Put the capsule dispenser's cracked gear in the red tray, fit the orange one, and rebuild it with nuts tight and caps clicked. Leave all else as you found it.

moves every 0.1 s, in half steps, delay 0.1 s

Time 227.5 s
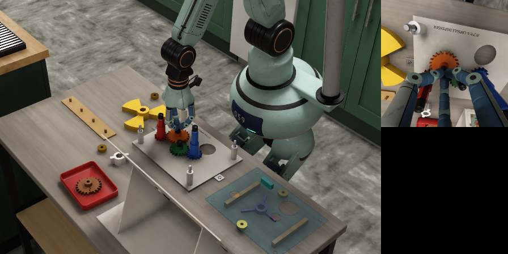C539 R494765583499600500534500406003t500491646i508505645m492505646e534633615

R498530502
R498530502
R500524500t500503499
R500516500
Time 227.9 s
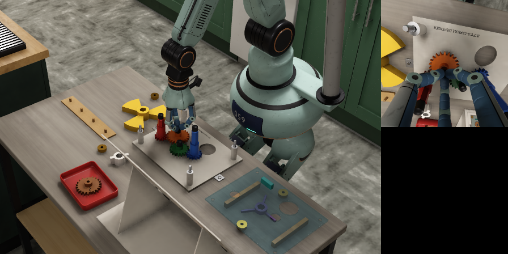C539 R494765583499600500534500406003t500492645i508505644m492505646e534633615

R500506502
R500498502
R500494502t500502499i497498499m505497497
Rt500496500i502501500m499500499
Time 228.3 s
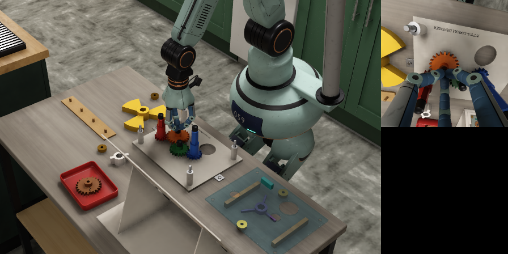C539 R494765583500600500534500406002t500492645i508505645m492505646e534632616

R500498500t500489501i509504501m492504500
Rt500488502i510505502m490506502
Rm492505502
hold
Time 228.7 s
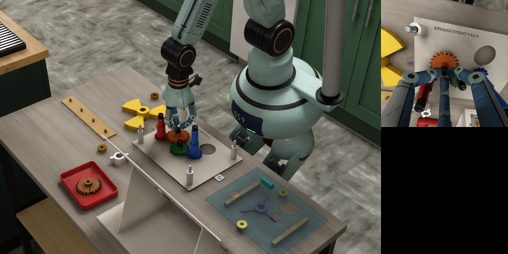C539 R494764583500600500534500406015t500483646i513507646m487507646e535632616

Rt500499500m498501500
Ri501501500
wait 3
R500506500
R500514500
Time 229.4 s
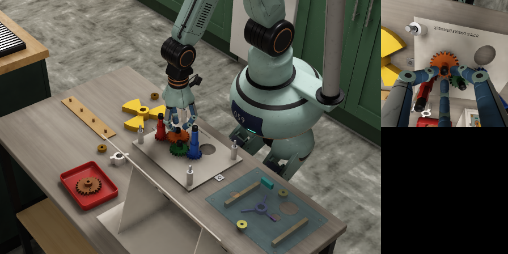C539 R494764583499600500534500406024t500480647i517510647m483510647e535632616

R500516500
R500514500
R500508500
hold
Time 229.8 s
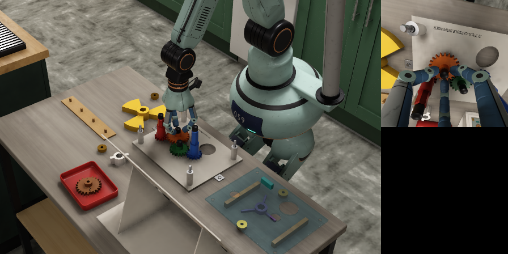C539 R494767583500600500534500406024t500480647i517510647m483510647e533633614

hold
Rt500505500i496498500m504497500
hold
Rt500505500i496498500m504497500
Rt500502499i498499499m502499499
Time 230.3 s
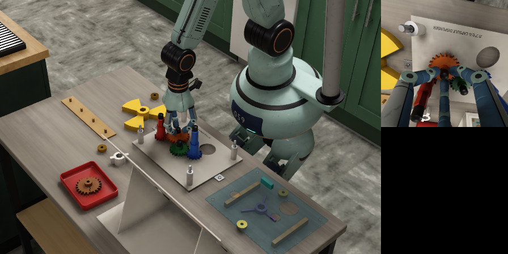C539 R494767583499600500534500406018t500483647i515509647m485508647e532633614

Rt500503498i496498498m504498498
hold
R500498500t500504499m504498498
R500494500i497498499
R500492500
hold
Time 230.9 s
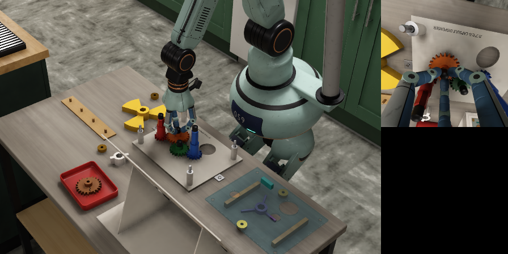C539 R494767583500600500534500406014t500485647i513508646m487508646e533633615

Rm504497498
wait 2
Rt500502499i498499499m502499499
Rt500501500i499500500m500501500
Rt500498500i502501500m498501500
Rt500496500i504502500m496502500
Rt500492500i507504500m494503500
Rt500493500
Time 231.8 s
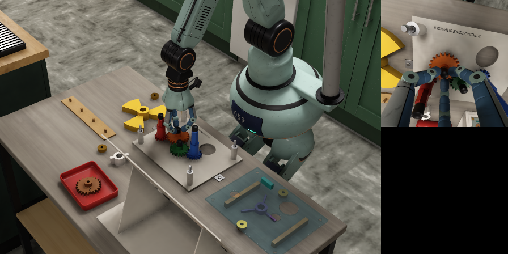C539 R494766583499600500534500406020t500482647i515509646m484509646e533633615

Ri504502500
hold
hold
hold
R500484500500502500500t500489500i510506500m490506500
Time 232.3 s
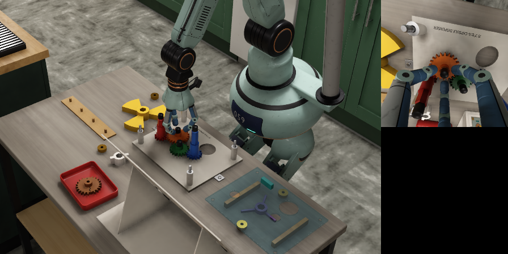C539 R494766583499600500534500406030t500476647i520512646m480511647e533633615

R500464498500508500500t500477500i520512500m479512500
R504438494500528500500t500467499i529517500m470517500
R509420487500552500500t500463499i533519500m467519500
R520418471500570500500t500462499i535520499m466520499
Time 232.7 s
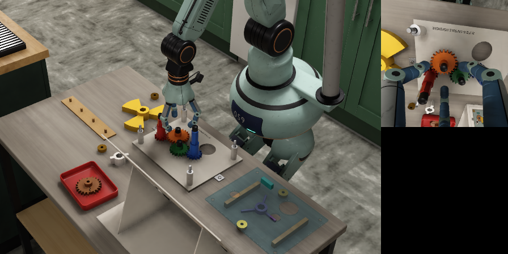C539 R494758582499600500525500403071t500455647i537522647m463521647e538630619

R532428452500582498500t500463492i534520492m466520492
R545454433500580498500t500466484i534519483m466520483
R552480422502576500500t500477485i523513485
R556498416500570500500
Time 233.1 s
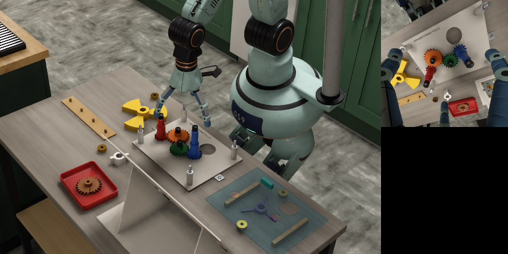C539 R503743570499600500461500408142t500403637i584548638m416549638e546627623

R558512414498562500500t500495496
R558518414498558500500t500495495
R556518414500558498500
R556518414500558498500
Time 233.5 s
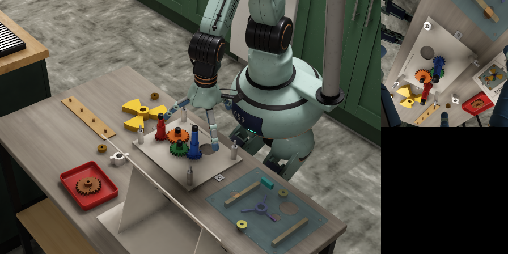C539 R514744554499600500427500432142t500395631i592553631m408553631e544630616

R558518416498558500500
R558518414498560500500
R556518414498560500500
R556520416498558500500
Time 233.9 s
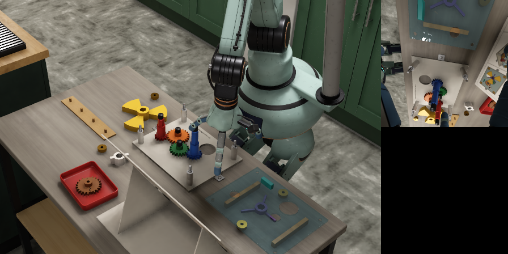C539 R526748535500600501404500471142t500394630i592553631m408553631e543635603

R556524420498554500500
R545538435498544500500
R532550452498532500500
R516550475498518500500
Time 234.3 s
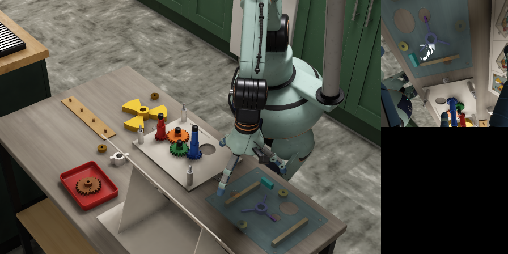C539 R539755517500600501401500513142t500394630i592553631m408553631e546644586

R507542490498508500500
R502524498
hold
hold
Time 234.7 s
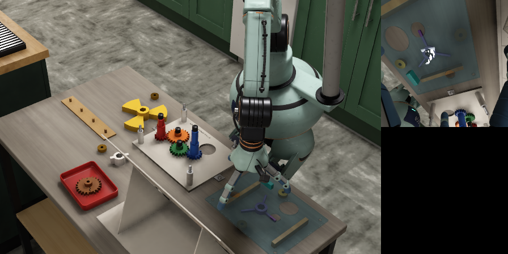C539 R540762514500600500402500519142t500394630i592553631m408553631e546646583

hold
R500514500
R500528498
R502536498
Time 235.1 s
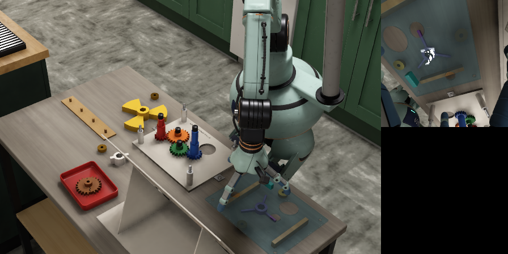C539 R540765514500600500402500519142t500394630i592553631m408553631e545648581

R502538498
R500538500
R500534500
R500530500
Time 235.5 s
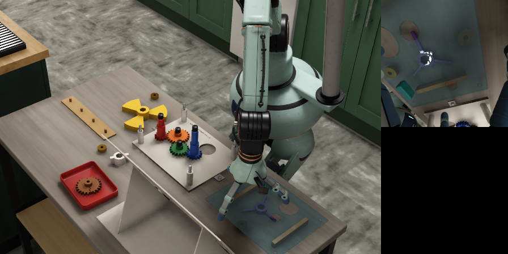C539 R541772514500600500402500519142t500394630i592553631m408553631e545651578

R500526500
R500514500
R500504500
hold
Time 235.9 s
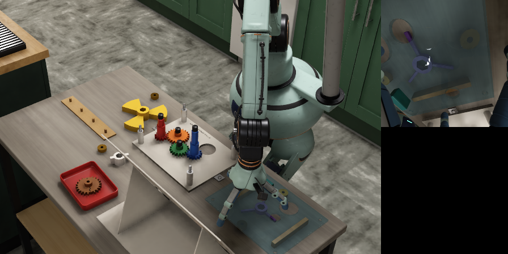C539 R541776514500600500402500519142t500394630i592553631m408553631e544653576

Rt500512510i489494508m511494508
hold
Rt500512509i490494507m510494507
Rt500512508i491495507m509494507
Rt500511507i490494508m511493508
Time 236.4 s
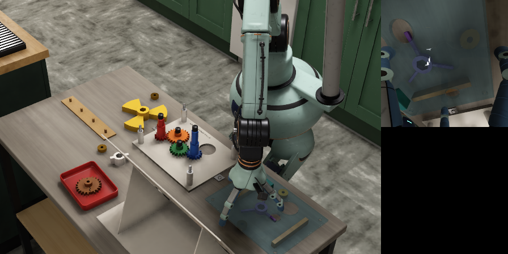C539 R541776514500600500402500519142t500406639i582548638m418548638e544653576

Rt500498499i490494507m510494507
Rt500500499i498499501m502498501
Rt500507502i492495503m510493504
Rt500517507i483491506m518489507
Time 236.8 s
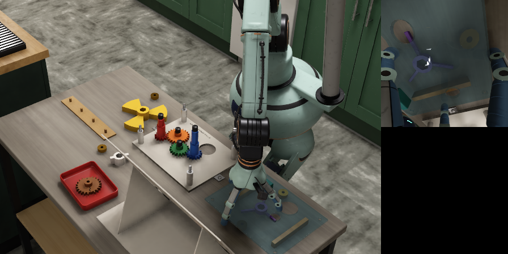C539 R541776514500600500402500519142t500410642i575543644m423545642e544653576

Rt500521507i476487507m525485508
Ri478488507
Rm524484508
Rt500518506i481488506m523484508
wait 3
R500484500
R500464500m522483508
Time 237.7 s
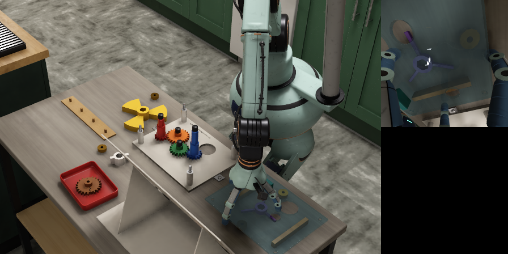C539 R541776514500600500402500519142t500411642i573542644m424544643e544653576

R496436504
R489412511
R478406526
R465412540t499519506i482488506m522482508
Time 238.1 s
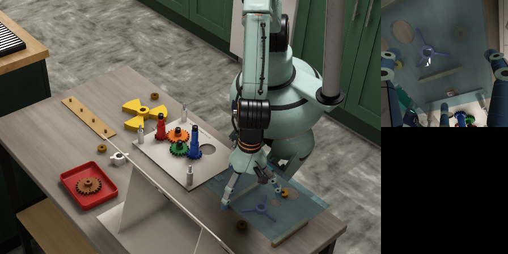C539 R539761516499600500402499519142t500411642i573542644m424544642e545647583

R454428555
R443446566
R437464574
R434476577t499520507i483489506m521482508
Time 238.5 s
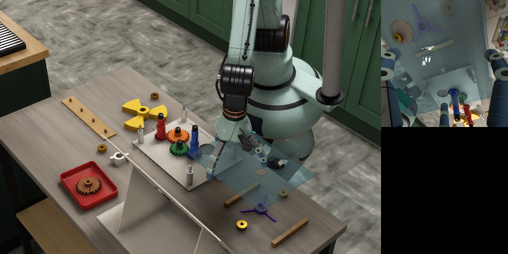C539 R528747529499600499402500519142t500411642i573542644m424544642e544637598

R434480577
R434482577
R432482577
R432482577t499520507i484488506m521481508
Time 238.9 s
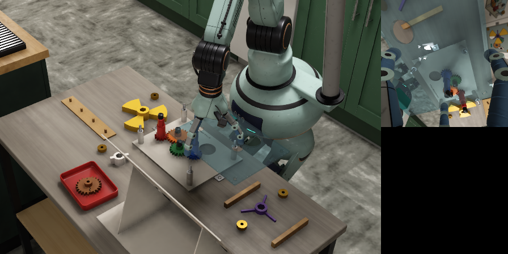C539 R511743548499600500402500519142t500411642i573542644m424543642e542631613

R432482579t499520507
R432482579500500498500t499521507
R432482577t498521507
R436488574t498521507i485489506
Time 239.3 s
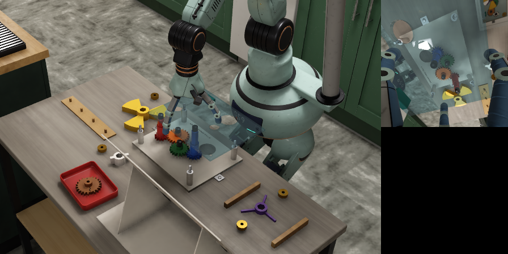C539 R498739564500600499402500519142t500411642i573542644m423543642e543629620

R447508560t498521507
R461528543t498521507
R478538524t498521507
R491536509t498521507i486489505
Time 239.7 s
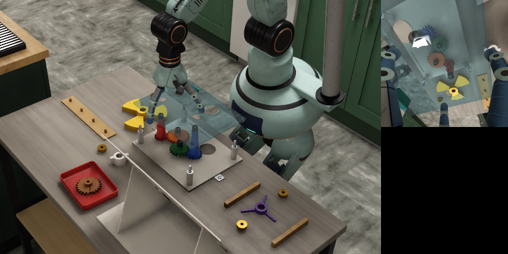C539 R488743576500600500402500519142t500411642i573542644m423543642e542629622

R498522504t498522507m521481508
Rt498522507
Rt498522507i486490505
Rt498522507
R500500498t498522507i487490505
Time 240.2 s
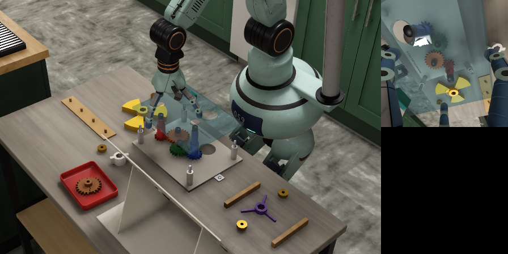C539 R487747576500600500402500519142t500411642i573542644m423543642e539630620

R500510496t498522507
R500522494500498498500t498522507
R500534496t498522507m520480508
R498540498t498522507i488490505
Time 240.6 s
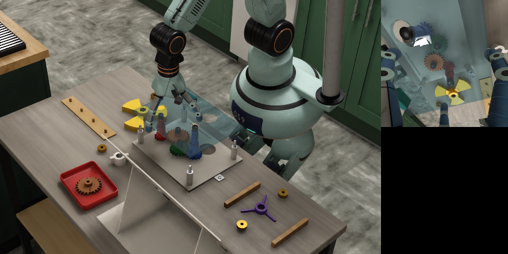C539 R487752575500600500402500518142t500411642i573542644m423543642e536631617

R500538500t498522507
R500530502t498523507i488491505
R500516500t498523507
R500504500t498523507i489491505
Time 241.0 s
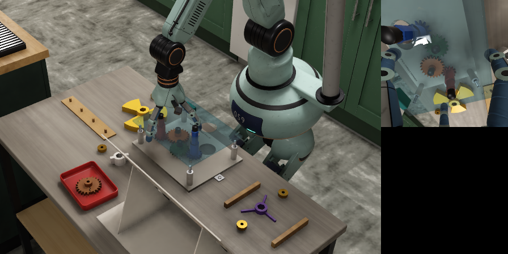C539 R487759575500600501402500518142t500411642i573542644m423543642e533633615

Rt498522507
Rt498522507
Rt498522507
R500502500t498523507
R502508500t498523507i489491505
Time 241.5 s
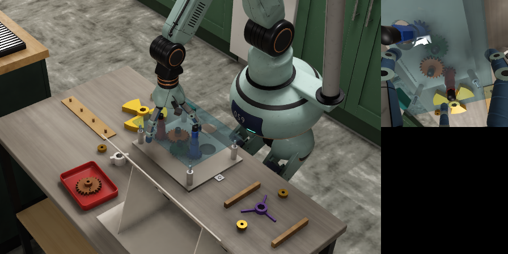C539 R487759575500600500402500518142t500412642i574542644m423543642e533633614

R502512500t498523507
R500514500t498523507
R500512500t498523507
R500510500t498523507i490491504
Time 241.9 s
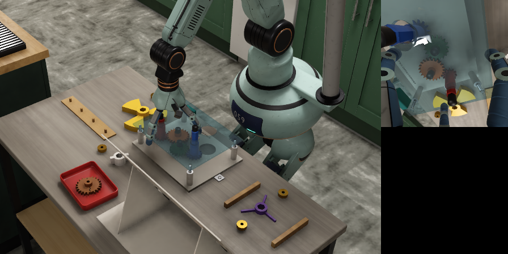C539 R487762575500600500402500518142t500412642i574542644m423543642e531634613

R500510502t498523507
Rt498523507
Rt498523507
Rt498523507
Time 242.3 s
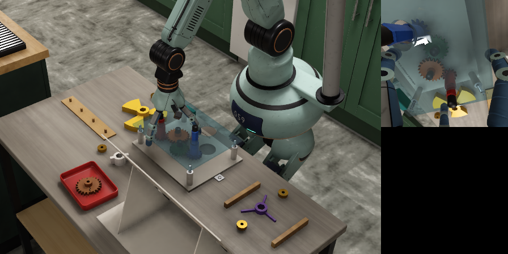C539 R487762576500600500402500518142t500412642i574542644m423544642e531635613

Rt498522507m521479508
R502498500t498522507
R502488500t498522507
R502482500t498522507
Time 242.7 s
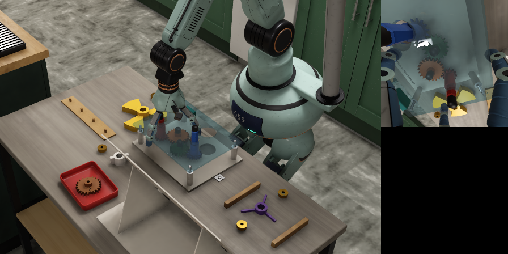C539 R487762576499600502402499518142t500412642i574542644m423544642e531635612

R500478498496500498500t498522507
R500484500t498522507i491492504
R500494500t498522507
Rt498522507
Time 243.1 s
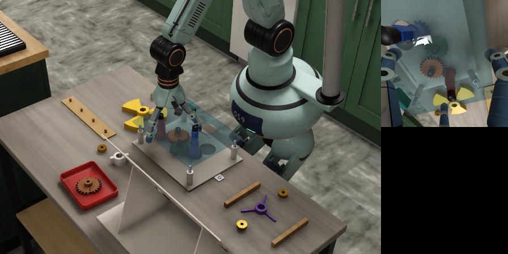C539 R487759576500600500402500518142t500412643i574542644m423543642e533633614

Rt498522507
Rt498522507
R500504500t498522507
R500510500t498522507
R500512500t498522507m520478508
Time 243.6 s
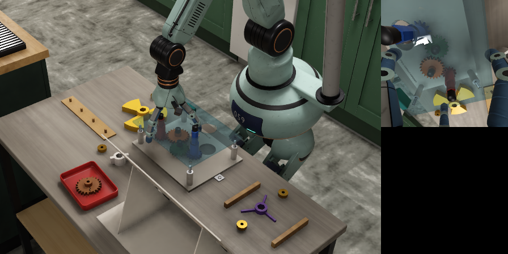C539 R487760575500600500402500518142t500412643i574542644m423544642e532634614

R500512500t498522507i492492504
R500512500t498522507
R500512500t498522507
Rt498523507
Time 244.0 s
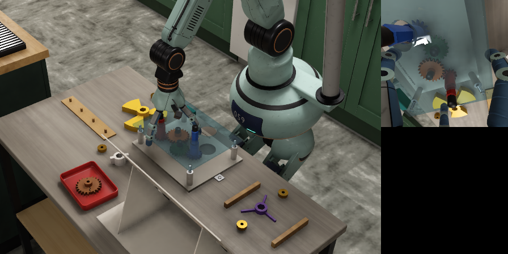C539 R487762575500600500402500518142t500412642i574542644m423543642e531635613

Rt498523507m521478508
Rt498523507
Rt498522507i492493504
R502508500t498522507
R502500500t498522507
R502492500t498522507
